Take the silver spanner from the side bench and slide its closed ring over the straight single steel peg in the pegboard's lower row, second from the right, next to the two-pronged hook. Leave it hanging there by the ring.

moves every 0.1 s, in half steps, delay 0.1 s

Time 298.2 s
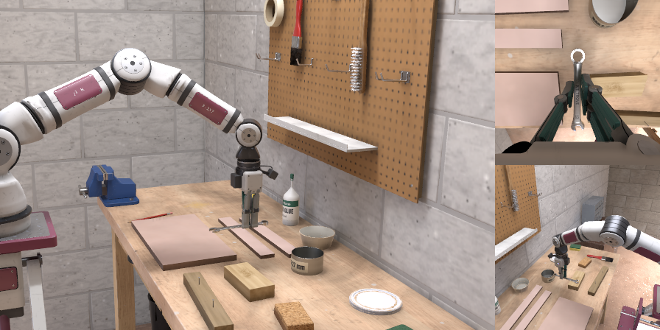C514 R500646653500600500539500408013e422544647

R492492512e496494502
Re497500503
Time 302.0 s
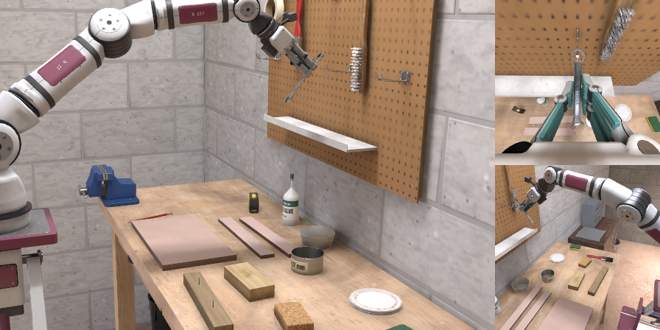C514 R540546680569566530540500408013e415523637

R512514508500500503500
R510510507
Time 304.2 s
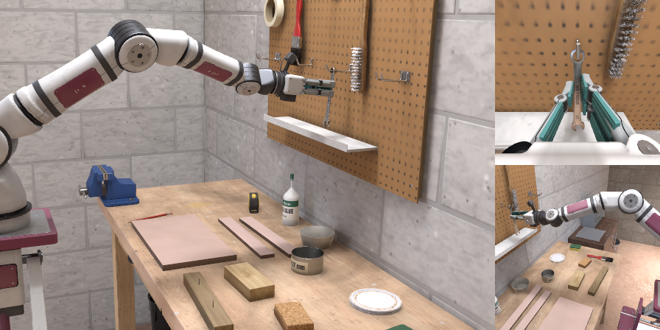C514 R556559687592509539539500408013e434530609

R517500505504500490500
R506498505501500496500
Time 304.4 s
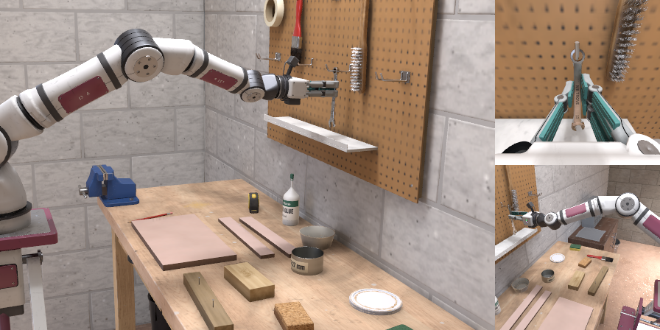C514 R558560687592505539539500408013e436534609

R500496503
hold
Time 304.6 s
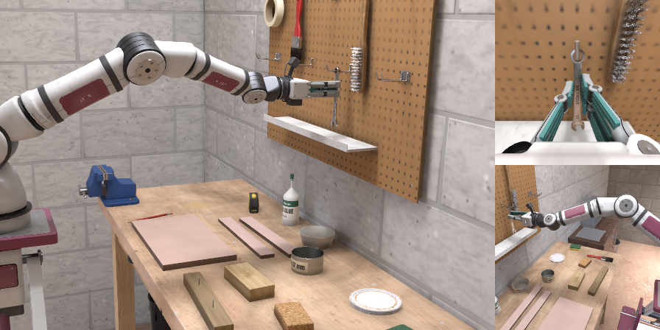C514 R558560687592504539539500408013e436534609

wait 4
R496496502
hold
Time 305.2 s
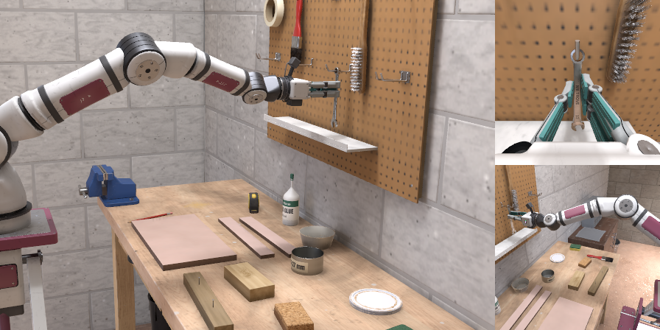C514 R558560688592504539539500408013e436535609

R496496502
hold
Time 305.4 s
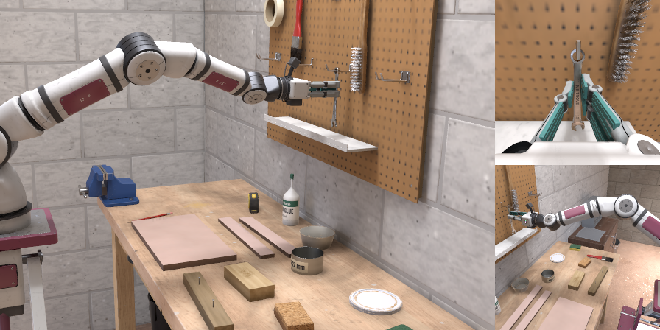C514 R558560688592504539539500408013e436534610

hold
R497498500
R497502500
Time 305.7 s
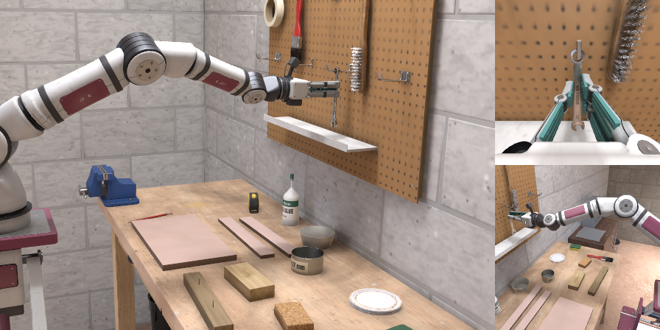C514 R558560688592504539539500408013e436535610

R497502500
hold
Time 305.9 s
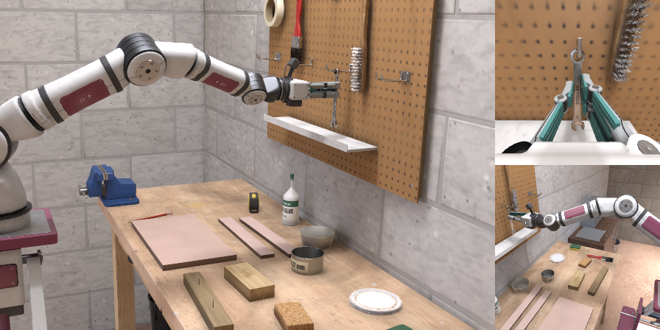C514 R558561688592504539539500408013e436535610

R496498499
R497498500500500500523
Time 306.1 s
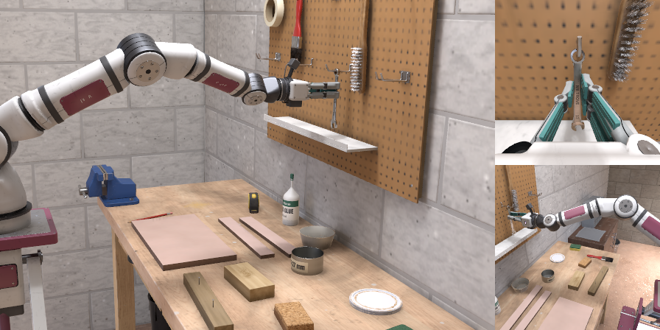C514 R558561688592504539539500408013e436535610

R497498500
hold
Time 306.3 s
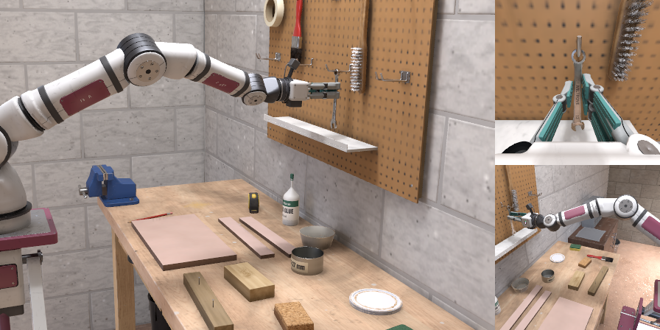C514 R558561688592504539539500408034e436535610

hold
R496496499500500500506
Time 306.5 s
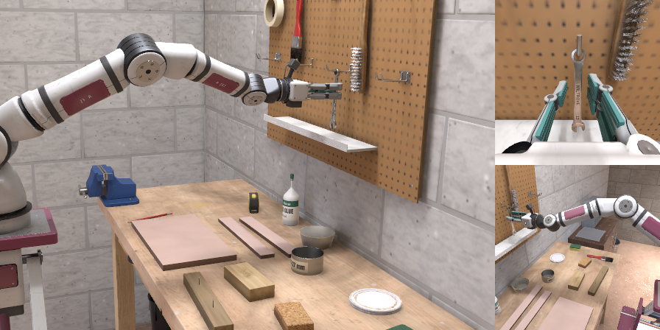C514 R558561688592504539539500408036e436535610

R484498494
R470498489500500500506
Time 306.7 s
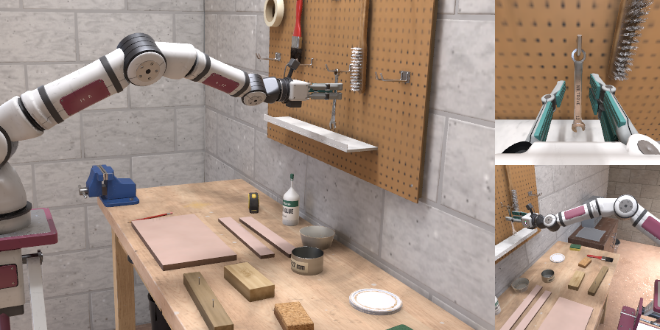C514 R557561688592504539539500408042e436534609

R451498480
R439502472500500500504
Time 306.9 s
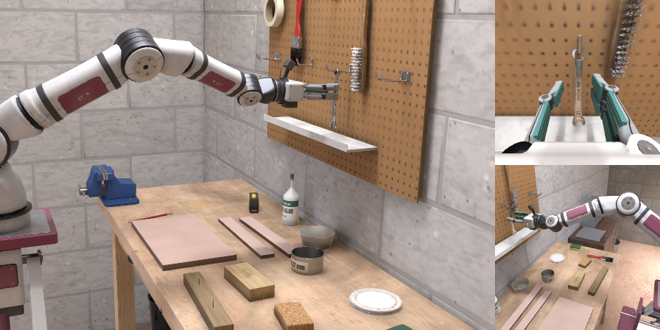C514 R552561686592504539539500408048e434530605

R431504469
R426504468
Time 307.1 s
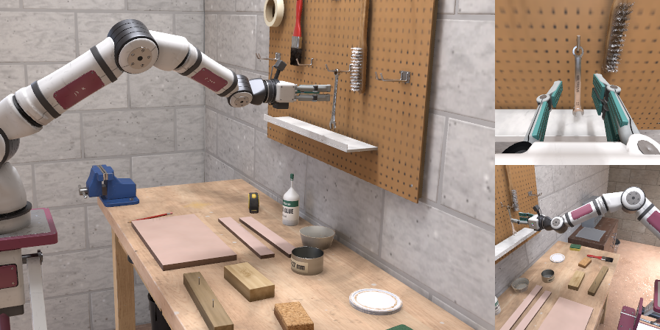C514 R545562682592504539539500408052e432524601

R436502475
R457502482
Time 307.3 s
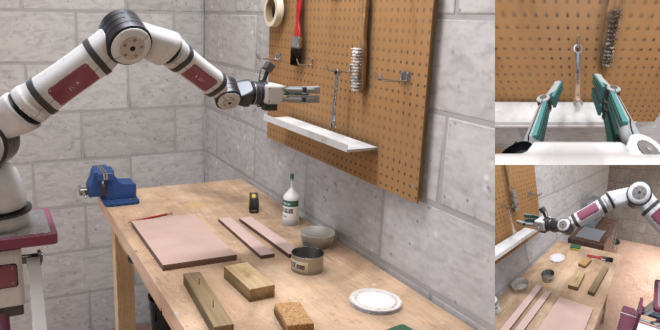C514 R538562679592504539539500408052e429520597

R478500491
R491496498
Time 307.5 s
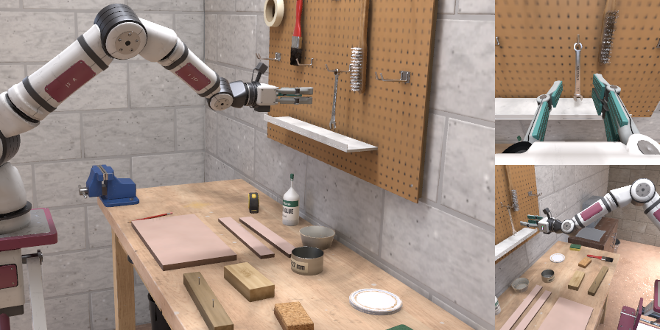C514 R535563678592504539539500408052e427518596

hold
hold
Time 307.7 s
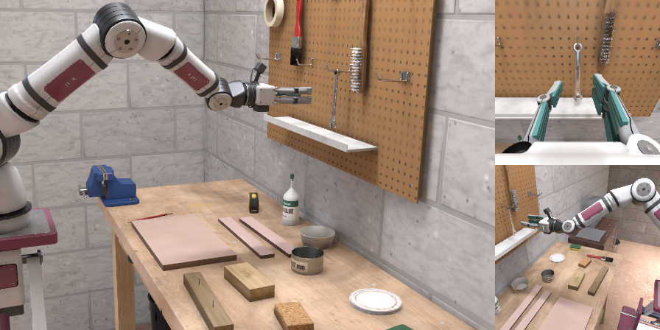C514 R535563678592504539539500408052e427518596

hold
hold
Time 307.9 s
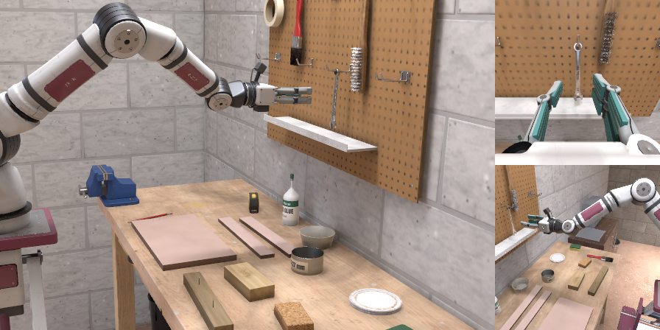C514 R535563678592504539539500408052e427518596

hold
hold
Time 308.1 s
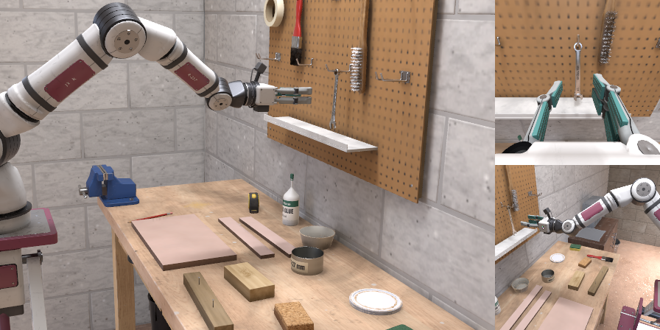C514 R535563678592504539539500408052e427518596

hold
hold
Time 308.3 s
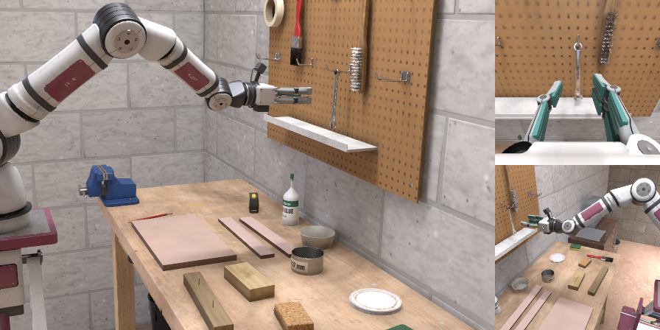C514 R535563678592504539539500408052e427518596

done
